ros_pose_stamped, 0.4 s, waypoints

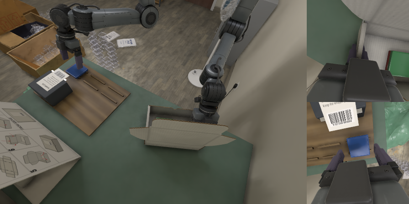R 268 -533 923, 22 -12 -97, -47 -88 0, 94. L 548 110 863, 53 1 -85, 2 -100 0, 13. Base. Camera 770 -116 1457, -52 2 -85, -10 99 8
right_pose: {position: {x: 0.2676, y: -0.5327, z: 0.9228}, orientation: {x: 0.962, y: -0.241, z: 0.124, w: 0.030}}
right_gripper: {position: 0.0940}
left_pose: {position: {x: 0.5480, y: 0.1099, z: 0.8635}, orientation: {x: -0.962, y: -0.008, z: -0.274, w: 0.002}}
left_gripper: {position: 0.0130}
base: {forward: 0.0000, left: 0.0000, turn_left: 0.000}

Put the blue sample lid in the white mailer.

right_pose: {position: {x: 0.2658, y: -0.5334, z: 0.8826}, orientation: {x: 0.965, y: -0.245, z: 0.089, w: 0.025}}
left_pose: {position: {x: 0.5459, y: 0.1110, z: 0.8583}, orientation: {x: -0.959, y: -0.005, z: -0.285, w: 0.003}}
left_gripper: {position: 0.0041}
